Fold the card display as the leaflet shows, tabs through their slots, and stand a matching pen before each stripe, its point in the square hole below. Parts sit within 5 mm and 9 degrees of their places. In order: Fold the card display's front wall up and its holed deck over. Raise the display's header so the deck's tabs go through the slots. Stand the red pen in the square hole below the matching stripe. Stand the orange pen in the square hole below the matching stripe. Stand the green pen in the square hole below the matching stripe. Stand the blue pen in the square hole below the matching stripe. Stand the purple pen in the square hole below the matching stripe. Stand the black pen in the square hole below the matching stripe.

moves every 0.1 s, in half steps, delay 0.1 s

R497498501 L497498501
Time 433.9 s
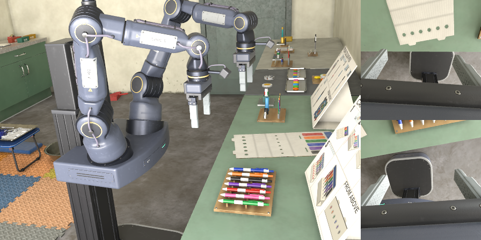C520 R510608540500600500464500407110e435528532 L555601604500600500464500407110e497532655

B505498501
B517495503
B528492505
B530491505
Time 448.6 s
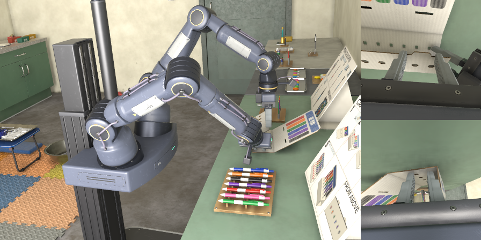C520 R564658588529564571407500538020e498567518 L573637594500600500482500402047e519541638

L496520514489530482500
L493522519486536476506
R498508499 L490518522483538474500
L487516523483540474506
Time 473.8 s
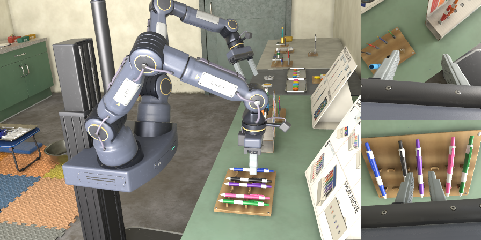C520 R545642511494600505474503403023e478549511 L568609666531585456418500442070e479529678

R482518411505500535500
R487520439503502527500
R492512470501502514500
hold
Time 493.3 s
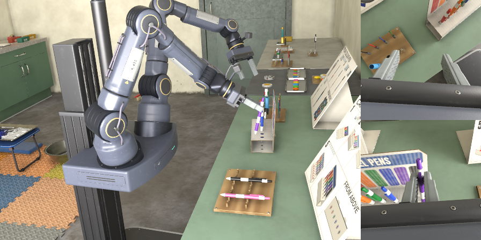C520 R567618591587546483481500402009e472534571 L568609666531585457418500442070e479529678

R513502545496500475500
R506502522499498486500
R500500504
hold
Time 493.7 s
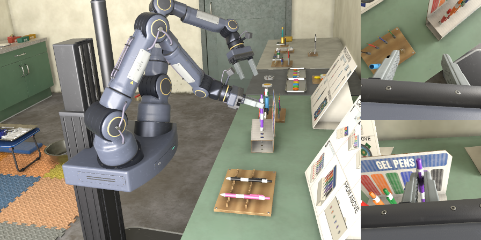C520 R569619597592534483482500402009e475538578 L568609666530585456418500442070e479529678

hold
R498512499
R497526498
R497536498
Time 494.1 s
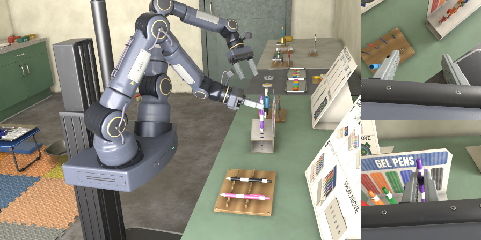C520 R569621597592534483482500402009e476539578 L568609666531585456418500442070e479529678

R498540496
R498544499
R498542499
R497534498
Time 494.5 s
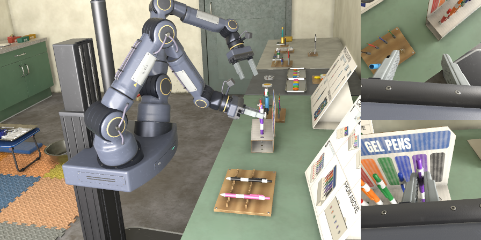C520 R569630597592534483482500402009e480543581 L568609666530585456418500442070e479529678

R497526498500500500514
hold
R498500499
R498498499
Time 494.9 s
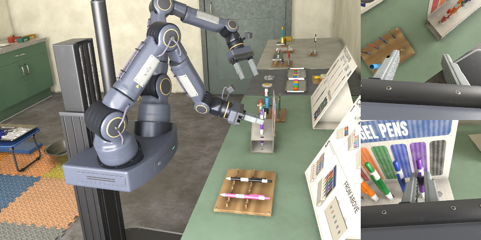C520 R569635597592534483482500402009e484547583 L568609666530585456418500442070e479529678

hold
hold
hold
hold
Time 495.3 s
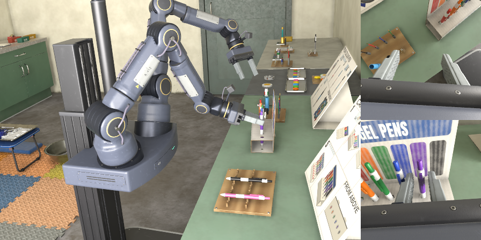C520 R569635597592534483482500402023e484547583 L568609666530585456418500442070e479529678

R469498501501500503500
R445498496502500508500e471476497
R446500469505500524500
R462508439509502540500
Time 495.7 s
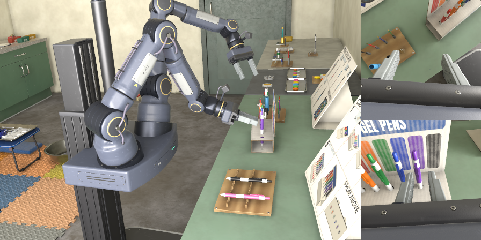C520 R562635596591539484482500402023e481544583 L568609666530585456418500442070e479529678

R472512412514502552500
R476514405513502554500
R482510411513500549500
R488506428512500539500
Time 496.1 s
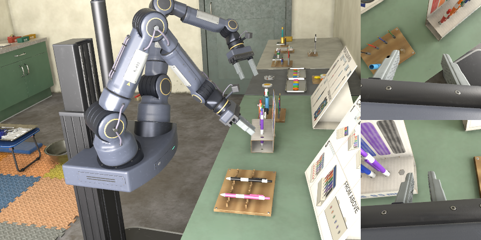C520 R557638578570570487480502402023e475534564 L568609666530585456418500442070e479529678

R493504429508502537500
R490508421508502542500
R486510416511500545500
R486510409510500550500
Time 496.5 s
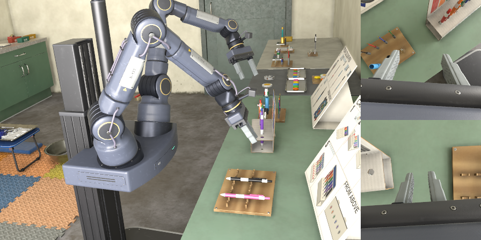C520 R555639562546588492477503403023e475534543 L568609666530585456418500442070e479529678

R485510401513500554500
R486512397513502558500e535560419
R487514398511502557500
R487516402512502555500
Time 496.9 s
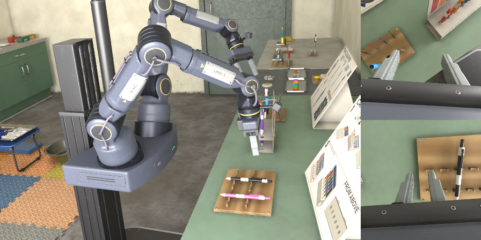C520 R553641541508600501475503403023e480544522 L568609666531585456418500442070e479529678

R488518412511502553500
R488520433506502545500
R490520457504500533500
R491512479502500520500
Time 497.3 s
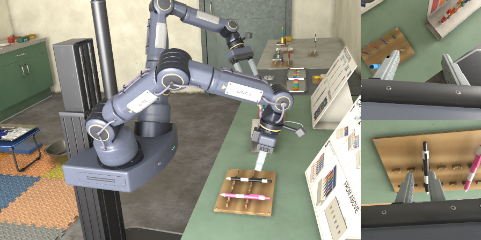C520 R551646524471595509473501404023e494563516 L568609666531585457418500442070e479529678

R494506490
hold
hold
hold
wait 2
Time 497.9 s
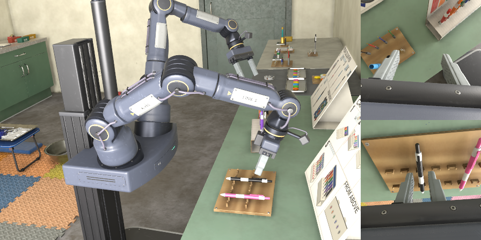C520 R550647523467594509473500404023e496565516 L568609666530585456418500442070e479529678

R499498502
hold
hold
hold
R498518499
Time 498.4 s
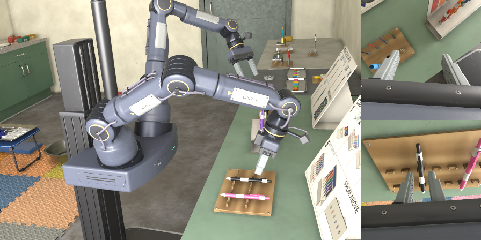C520 R550647523467594509473500404023e496565516 L568609666530585456418500442070e479529678

R498538499
R498546499
R497540501500500500484
R497524501
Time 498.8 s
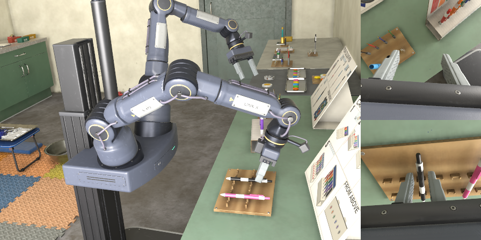C520 R550656523467594509473500404023e498569515 L568609666530585456418500442070e479529678

hold
hold
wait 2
R498494499501500498497
R501470503500500496500
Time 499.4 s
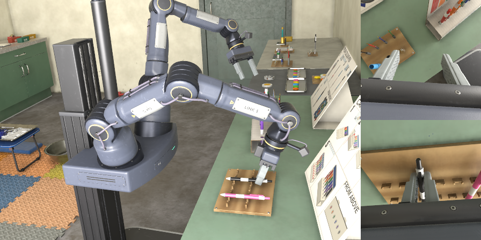C520 R550657523467594509473500404010e498569515 L568609666531585456418500442070e479529678

R504444509499500490500
R511430529494500474500
R518430549492498458500
R525428565491498448500
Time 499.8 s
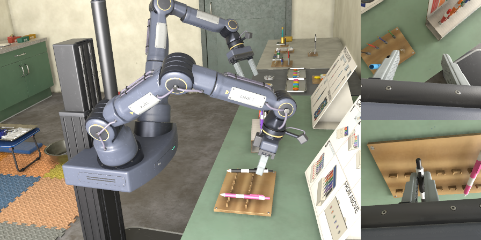C520 R552647526476597508473501404009e493561516 L568609666530585457418500442070e479529678

R529434574490498446500e437426521
R526440580490498446500
R524442583488496445500
R521448584488498445500
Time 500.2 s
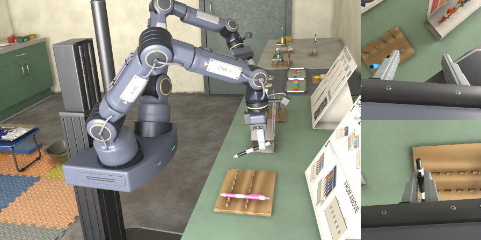C520 R558633541515599499476503403009e480544522 L568609666530585456418500442070e479529678

R519454587488498445500
R515460585488498445500
R514464584487498446500
R510472582490498450500e481476600
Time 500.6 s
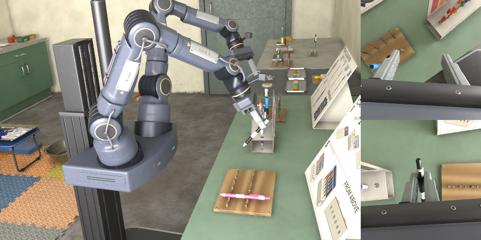C520 R562623559553584491479503402009e471533536 L568609666530585456418500442070e479529678

R507480576490498453500e491490596
R508486574489500455500e505502591
R512488576487500451500
R513492570490500453500
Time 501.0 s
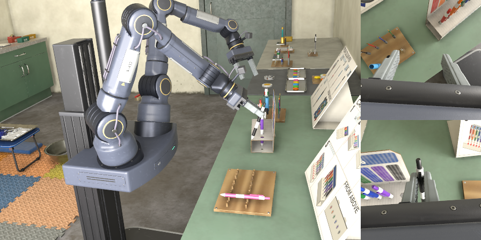C520 R565619577579560485481501402009e469530557 L568609666530585456418500442070e479529678

R514500556493498464500
R510502534495498476500
R505502515
hold
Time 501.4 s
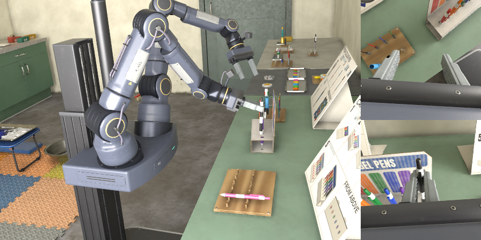C520 R568619589592536483482500402009e475536570 L568609666530585456418500442070e479529678

hold
R497498498
hold
hold
R497498498
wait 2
R497512498501502498500
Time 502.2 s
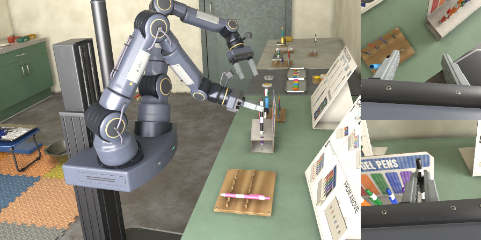C520 R568619589592535483482500402009e476536570 L568609666530585456418500442070e479529678

R496526500
R497536501
R498540499
R498544496
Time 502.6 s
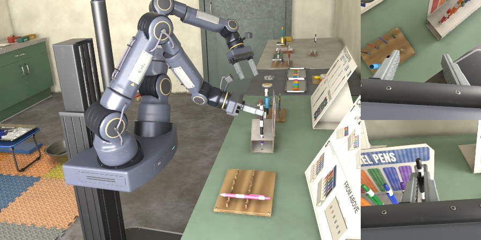C520 R568624589592534482481500402009e479539572 L568609666530585456418500442070e479529678

R497542498e525526521
R497534501e517522519
R498524499500500500514e514516512
R499512497
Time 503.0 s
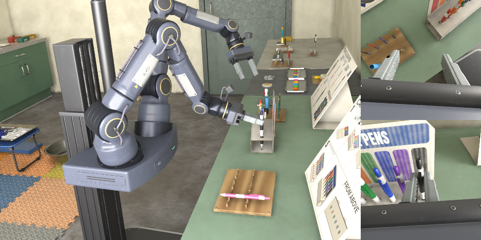C520 R568633589592534482481500402009e484544576 L568609666530585456418500442070e479529678

R498502499
hold
hold
hold
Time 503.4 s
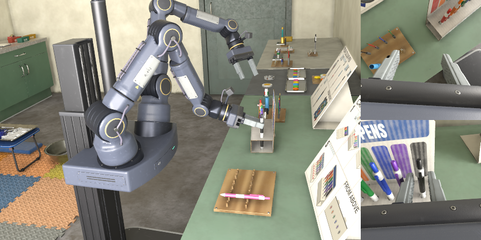C520 R568635589592534482481500402023e485545577 L568609666531585456418500442070e479529678

hold
hold
R471494497
R445488491
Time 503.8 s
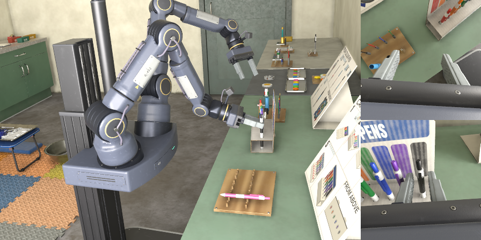C520 R567635589592534482481500402023e484544577 L568609666530585456418500442070e479529678

R442476464
R453464434
R468456412e460456433
R478454411e457460431
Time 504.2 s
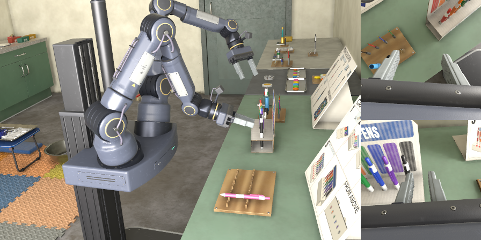C520 R557630582592534482481500402023e479539570 L568609666530585456418500442070e479529678

R484460424e461468436
R488468437e467478446
R492482463
hold
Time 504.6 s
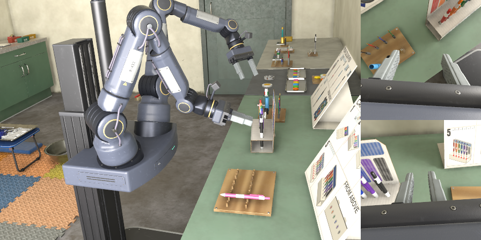C520 R553621564592534482481500402023e470531555 L568609666530585456418500442070e479529678

hold
hold
R498498499
hold
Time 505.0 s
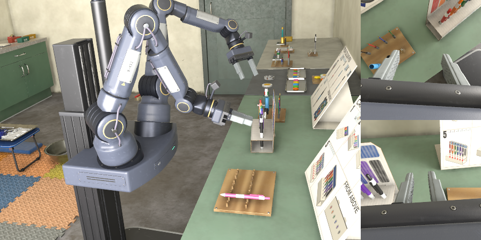C520 R553621564592534482481500402023e470531555 L568609666530585456418500442070e479529678

hold
hold
hold
hold
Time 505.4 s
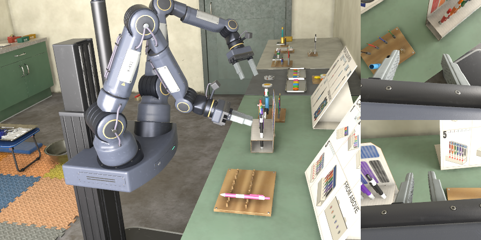C520 R553621564592534482481500402023e470531555 L568609666530585456418500442070e479529678

hold
hold
hold
hold
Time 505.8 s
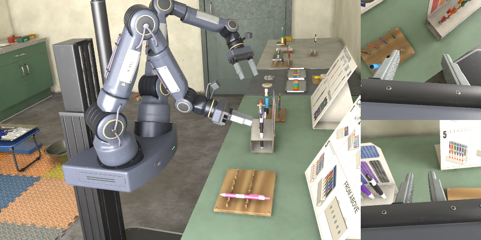C520 R553621564592534482481500402023e470531555 L568609666530585456418500442070e479529678

done
